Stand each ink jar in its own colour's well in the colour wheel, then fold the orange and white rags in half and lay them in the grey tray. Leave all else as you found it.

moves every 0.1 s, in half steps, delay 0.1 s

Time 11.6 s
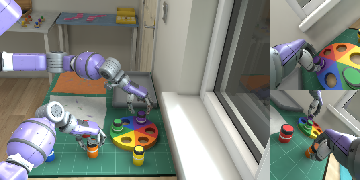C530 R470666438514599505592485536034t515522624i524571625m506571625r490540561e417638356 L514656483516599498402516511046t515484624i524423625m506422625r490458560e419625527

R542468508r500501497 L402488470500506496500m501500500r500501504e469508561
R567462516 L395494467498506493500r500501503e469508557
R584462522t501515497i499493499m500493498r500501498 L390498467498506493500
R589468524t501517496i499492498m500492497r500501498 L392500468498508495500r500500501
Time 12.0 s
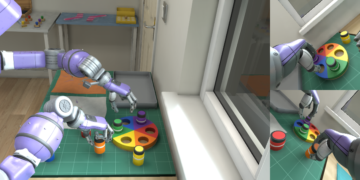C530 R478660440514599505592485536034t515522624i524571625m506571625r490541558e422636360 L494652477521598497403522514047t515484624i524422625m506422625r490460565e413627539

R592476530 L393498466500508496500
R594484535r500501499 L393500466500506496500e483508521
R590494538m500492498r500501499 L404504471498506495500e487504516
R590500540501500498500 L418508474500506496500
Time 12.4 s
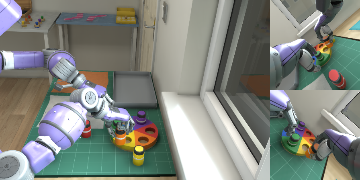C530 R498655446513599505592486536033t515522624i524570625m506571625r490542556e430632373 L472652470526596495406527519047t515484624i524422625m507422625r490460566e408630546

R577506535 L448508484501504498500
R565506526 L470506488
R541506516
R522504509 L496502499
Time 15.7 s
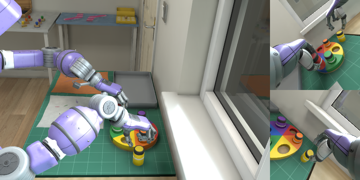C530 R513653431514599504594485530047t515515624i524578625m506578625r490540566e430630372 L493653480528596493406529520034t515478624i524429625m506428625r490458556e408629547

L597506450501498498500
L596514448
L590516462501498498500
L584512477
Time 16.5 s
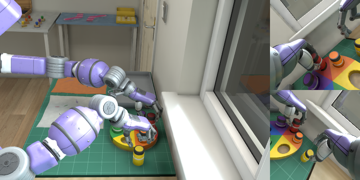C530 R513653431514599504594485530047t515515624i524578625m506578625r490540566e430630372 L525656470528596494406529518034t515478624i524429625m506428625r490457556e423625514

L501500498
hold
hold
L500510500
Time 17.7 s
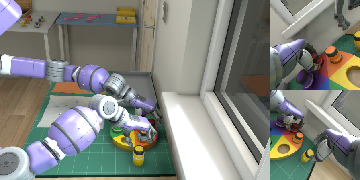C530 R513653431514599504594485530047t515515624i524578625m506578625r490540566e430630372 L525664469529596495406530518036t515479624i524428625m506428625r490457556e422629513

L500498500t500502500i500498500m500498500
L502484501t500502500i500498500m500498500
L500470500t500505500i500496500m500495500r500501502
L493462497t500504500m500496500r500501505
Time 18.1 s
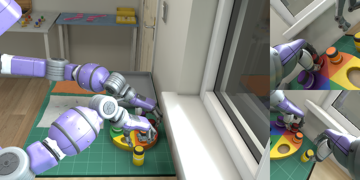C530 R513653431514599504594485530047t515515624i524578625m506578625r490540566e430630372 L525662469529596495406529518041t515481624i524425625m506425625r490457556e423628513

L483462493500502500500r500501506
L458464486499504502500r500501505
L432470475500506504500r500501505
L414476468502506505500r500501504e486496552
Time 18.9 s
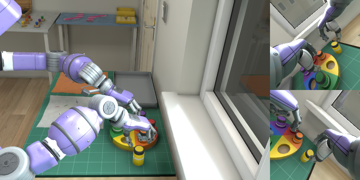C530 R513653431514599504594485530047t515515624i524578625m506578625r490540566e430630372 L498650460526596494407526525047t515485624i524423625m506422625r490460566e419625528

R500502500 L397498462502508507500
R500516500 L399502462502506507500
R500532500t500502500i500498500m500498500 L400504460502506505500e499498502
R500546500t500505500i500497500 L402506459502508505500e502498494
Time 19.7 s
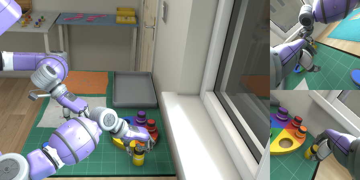C530 R513665431514599504594485530039t515520625i524574625m506574625r490540566e428635371 L455652443518598494408520535047t515485624i524423625m506422625r490460566e418626530

Rt500499500i500494500m500495500 L404508454502506507500e516500455
R500502500t500505499i499497499m500497499 L417504459502506505500e515500452
Rt501513498i499495499m500495498r500500497 L430502464500506504500e512498453
Rt502520495i499494498m500494497 L452502475
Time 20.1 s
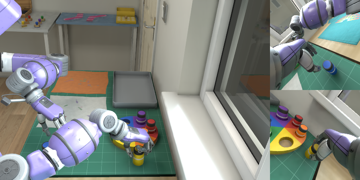C530 R513666431514599504594485530035t515520625i524570625m506571625r490540566e428636371 L436653434515599494409516539047t515485624i524423625m506422625r490460566e421626521

Rt502518496i499492499m500493498r500500497 L475500486501502503500
Rt501518496i499490498m500491498r500500497 L490500494
R500500500t501517496m500491497
R497490503r500500497 L500500500
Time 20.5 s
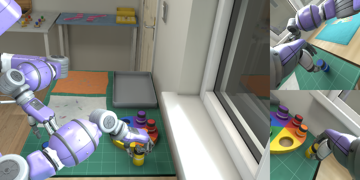C530 R513666431514599504594485530033t515523624i524571626m506571625r490540562e428636371 L431653431514599494410515540047t515485624i524423625m506422625r490460566e422626515

R493474508
R482454523501498498500r500501497
R468444543500496500500
R462456564500496500500
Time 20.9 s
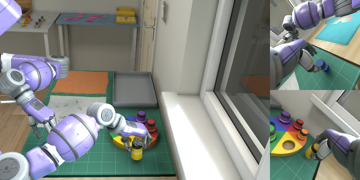C530 R510660434515599505594485531033t515523624i524571626m506571625r490541559e429634371 L431653431514599494410515540047t515485624i524423625m506422625r490460566e422626515

R462476575500496500500r500501498
R467496573500496500500
R476504561
R485506539502498501500
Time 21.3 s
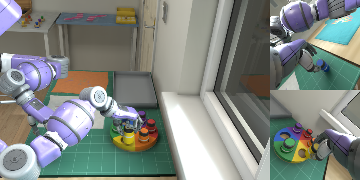C530 R502656449514599505593485534033t515523624i524571626m506571625r490542556e432632377 L431653431514599494410515540047t515485624i524423625m506422625r490460566e422626515

R492504520
R496502505
hold
R500500500
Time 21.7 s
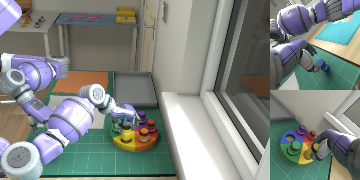C530 R500656453514599506593485534033t515523624i524571626m506571625r490542556e433633380 L431653431514599494410515540047t515485624i524423625m506422625r490460566e422626515

hold
R500502500 L500502500
R500508500 L500516500
R500516500 L500532500t500498500i500502500m500502500
R502524501 L500546500t501495500
R500528500 L500552500t500498500m500502500
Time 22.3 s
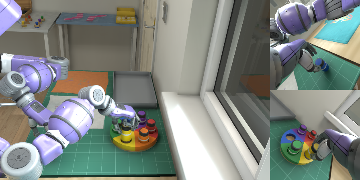C530 R500658453514599506593485534033t515523624i524571626m506571625r490542556e432634380 L431657431514599494410515540047t515484624i524423625m506422625r490460566e422628516

R500524500 L500544500t500495500i500505500m500505500
R500520500t501513497i499493498m500494498r500501500 L500532500t500496500m500505500
R500514500t500504499i500498499m500498499 Lt500496500i500505500m500505500
Rt500499500i500501500m500501500r500499500 L500504500t500501500i500505500m500505500
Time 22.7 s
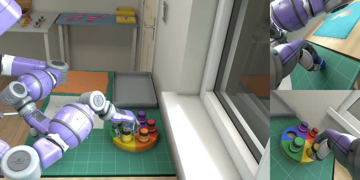C530 R501663453514599506593485534033t515522624i524570625m506571625r490542556e432636380 L431666431514599494410515540037t515480624i524427625m506427625r490460566e421634517

Rt500499500i500502500m500501500r500499500 Lt500497500i500501500m500502500
R500496500t500499500i500502500m500502500 L500502500t501490498i499503499m500504498r500500498
R500484500t500498500i500502500m500502500 Lt502482496i499505498m500506497r500500497
R501468498t500495500i500506500m500506500r500500501 Lt501482496i499507498m500507497
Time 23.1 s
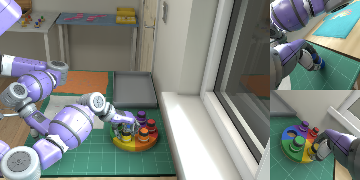C530 R500664453514599506593485534037t515520624i524573625m506573625r490542556e432636380 L431666431514599494410515540035t515479624i524429625m506429626r490460566e421634517

R498458493499502502500i500505500m500505500r500499505 Li499509498m500508497r500500497
R494456483499506504500m500503500r500498506 L502498501m500509498r500500497
R481468456497512507500i499501500r500498506 L512492509e500488511
R470486430498518510500t500498500i499502500m500502500r500500505 L524484520500498500500i499508499m500508498r500500497e499482525
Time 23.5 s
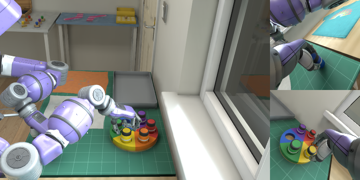C530 R500656451513599505594486533047t515516624i524578625m506578625r490541560e432632379 L431666431513599494410515540033t515478624i524429625m506429625r490460562e421634517

R464514417497520512500t500492500i500507500m500507500 L548478541500496500500e490482548
R460536416497520514500t500489500i500510500m500511500r500500502 L569476559500494500500e482482566
R463544430497518512500r500500501 L580478570500494500500r500499498e476482572
R471540443496516509500 L580480575498494499500e473484569
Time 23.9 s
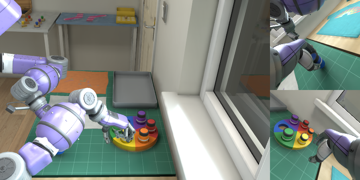C530 R492658435505600502598494519060t515509624i524584625m506584625r490540565e427632367 L441662439513599495408515538033t515478624i524429625m506429625r490460559e419630526

R481524462497510507500 L579480576499494497500
R489514479498506506500 L581482579501494498500r500499498
R497504492 L577482578500494500500
L579482578500494500500
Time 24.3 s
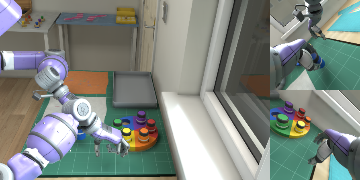C530 R487664426500600500599500511069t515505624i524588625m506589625r490540566e423634361 L458658456514599495407515534033t515478624i524429625m506429625r490458557e413628540

L579484576500494500500e483482528
L581488573500494500500
L589492568501492498500
R500500500 L591498557501492498500
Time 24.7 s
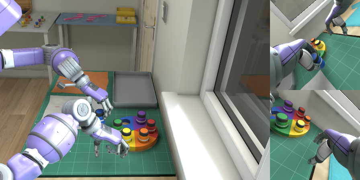C530 R487664426500600500599500510069t515505624i524588625m506589625r490540566e423634361 L476655472514599495406514530033t515478624i524429625m506429625r490458556e409625547

L593504543501494498500
L580508525501496498500e521496469
L556508509500496500500e517494472
L533506502
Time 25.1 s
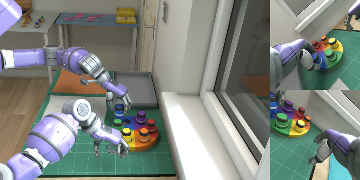C530 R487664426500600500599500511069t515505624i524588625m506589625r490540566e423634361 L494656482514599496404515526033t515478624i524429625m506429625r490458556e411625543

L512504498
hold
hold
hold
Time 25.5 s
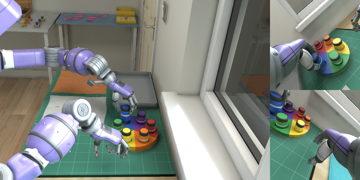C530 R487664426500600500599500511069t515505624i524588625m506589625r490540566e423634361 L499656483514599496404515524033t515478624i524429625m506429625r490458556e413624540

L500500500
L500504500
L501512498
L501522498
L500526500
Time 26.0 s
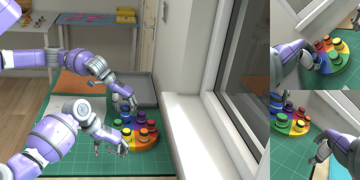C530 R487664426500600500599500511069t515505624i524588625m506589625r490540566e423634361 L499658482514599496404515524033t515478624i524429625m506429625r490458556e413625540

L500526500
L500524500
L500518500t501491498i500504499m500504499
L500508500t500499500i500501500m500501500
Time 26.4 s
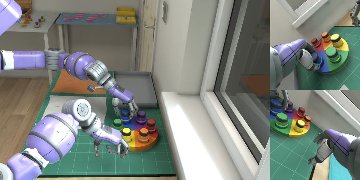C530 R487664426500600500599500511069t515505624i524588625m506589625r490540566e423634361 L499663482514599496404515524033t515478624i524429625m506429625r490458556e413628540

Lt500501500i500499500m500499500
Lt500501500i500498500m500498500
L500490500t500502500i500497500m500498500
L500474500t500503500i500497500m500497500
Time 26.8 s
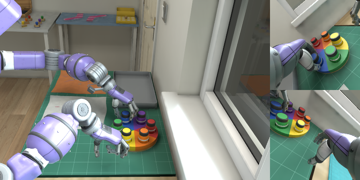C530 R487664426500600500599500511069t515505624i524588625m506589625r490540566e423634361 L499664482514599496404515524037t515480624i524428625m506428626r490458556e412628540

L496460500t500505500i500495500m500495500r500501504
L489454506500498500500t500503500r500502506
R493500506t500506500i500494500m500494500 L471462519501492503500r500502506
R483500517t500511500i500490500m500489500 L445476536500488504500r500501506e471482547
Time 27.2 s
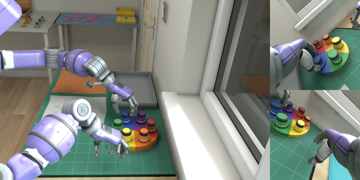C530 R487664426500600500599500511069t515505624i524588625m506589625r490540566e423634361 L498657483514599496404515524046t515484624i524423625m506423626r490459559e412625541

R466500538t501505500i500498500m500498500 L423490549500486506500e456488562
R446500560t500501500i500499500m500499500 L411504557499486508500r500500503e446498567
R433500572t500503500i500497500m500497500 L409514557501486509500e441504563
R426500578t500504500i500496500m500496500 L406520558501484509500r500500501e435504562
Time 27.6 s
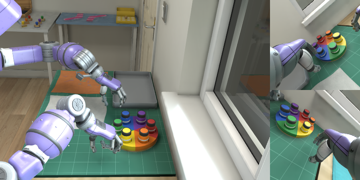C530 R480664433500600500599500511057t515512624i524583625m506584625r490540566e424635364 L483654492511599498402512515047t515484624i524422625m506422626r490460565e404623553

R424500579t501511499i500494500m500494499r500500498 L409522557501484509500e436502554
R425498580t500502500i500498500m500498500r500500501 L412524555501486509500e429502554
R426498578t500499500i500501500m501500500r500500501e532478560 L412524555501486509500t500505500i499495500m500495500
R426500578t500492500i500506500m500505500e534450561 L410526555501484509500t500511500i499489500m500489500
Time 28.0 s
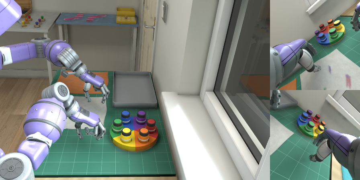C530 R464664450500600500599500510044t515519624i524577625m506578625r490540565e430637375 L463658504506600499400507503047t515484624i524422625m506422626r490460566e389624565

R430500574t500489500i500509500m500509500e531444564 L415522552502486507500
R438500566t500490500i500509500m500509500e524450563 L425518548500488506500i500494500
R452500550t500493500e517458554 L442512537500490506500
R473500530m500503500e509470532 L466508521500494504500
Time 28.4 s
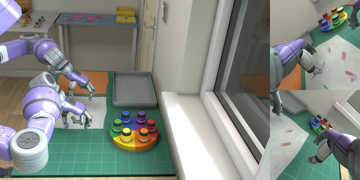C530 R449664466500600500599500511063t515508624i524586625m506586625r490540566e436627389 L445663516502600500400502493067t515494624i523412626m507412626r490460566e373623574

R488500515e504484517 L484504509
Re501494503
hold
hold
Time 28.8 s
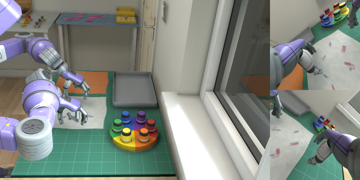C530 R445664470500600500599500510068t515505624i524588625m506589625r490540566e437622394 L440664519500600500400500490068t515495624i523411626m507411626r490460566e368622575

hold
R500500500 L500500500
B500503500
B500507499
B500511498
B500514498
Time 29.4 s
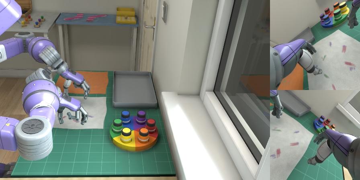C530 R445664471500600500599500510068t515505624i524588625m506589625r490540566e437622395 L440664519500600500400500490068t515495624i523411626m507411626r490460566e368622576

B500516498
B500519498
B500523497
B500526497
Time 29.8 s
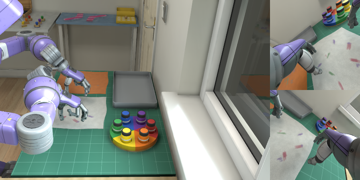C530 R444664477500600500600500510068t515505624i524588625m506589625r490540566e436622401 L440664526500600500400500491068t515495624i523411626m507411626r490460566e368622583

B501528496
B501530496
B500532496
B500534496
